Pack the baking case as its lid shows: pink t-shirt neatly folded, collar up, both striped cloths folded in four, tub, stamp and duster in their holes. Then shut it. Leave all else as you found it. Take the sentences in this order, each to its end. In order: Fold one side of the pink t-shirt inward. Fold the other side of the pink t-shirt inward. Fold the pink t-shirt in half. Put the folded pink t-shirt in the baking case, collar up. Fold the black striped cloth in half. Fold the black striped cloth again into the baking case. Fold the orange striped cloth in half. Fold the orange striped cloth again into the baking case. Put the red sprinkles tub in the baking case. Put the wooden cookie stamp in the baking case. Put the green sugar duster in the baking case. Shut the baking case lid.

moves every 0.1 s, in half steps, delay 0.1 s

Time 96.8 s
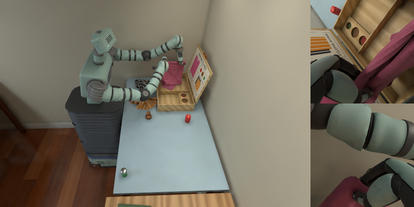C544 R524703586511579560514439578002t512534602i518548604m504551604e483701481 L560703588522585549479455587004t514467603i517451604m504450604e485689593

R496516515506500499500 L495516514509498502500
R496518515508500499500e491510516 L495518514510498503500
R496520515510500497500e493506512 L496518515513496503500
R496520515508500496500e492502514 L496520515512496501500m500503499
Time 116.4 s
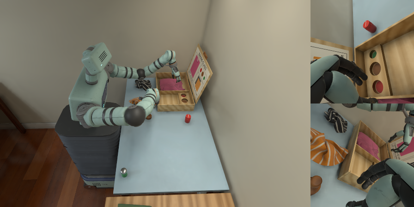C544 R505714468500600500533500594035t513516605i518563605m504563606e480643380 L546714542505597524440484579035t512484604i518437605m504437605e474710554

L497496528e502494501 B501485500
L497498528e501496498 B500485500
L497496528 B500486500
L496494525 B500487500
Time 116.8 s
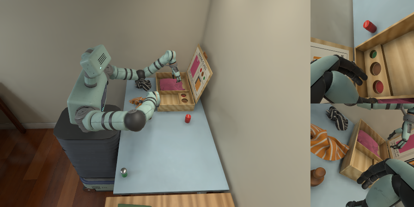C544 R506714461500600500533500594035t513516605i518563605m504563606e481643373 L546714542505597524440484579035t512484604i518437605m504437605e474709549

L496496525 B500487500
L496496525 B500487500
L496496522 B500488500
L497496520 B500489500
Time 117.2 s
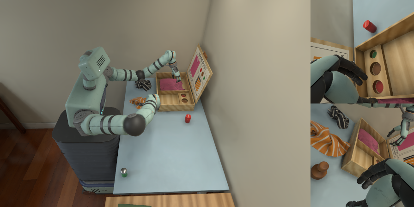C544 R506714455500600500533500594035t513516605i518563605m504563606e481643367 L546713542505597524440484579035t512484604i518437605m504437605e473708545

L497496520 B500490500
L495496519 B500490500
L497496518 B500491500
L496496515 B500492501
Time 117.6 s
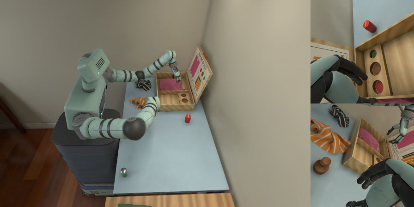C544 R506714450500600500533500594035t513516605i518563605m504563606e481643362 L546714542505597524440484579035t512484604i518437605m504437605e473707543

L497496513 B500492500
L497498513 B500493500
L497496510 B500494500
L496496509 B500494500
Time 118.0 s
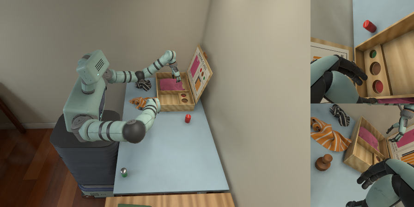C544 R506714447500600500533500594035t513516605i518563605m504563606e481643359 L546714542505597524440483578035t512484604i518437605m504437605e473706540

L497496508 B500495500
L496494505 B500496500
L496494505 B500497500
L498496503
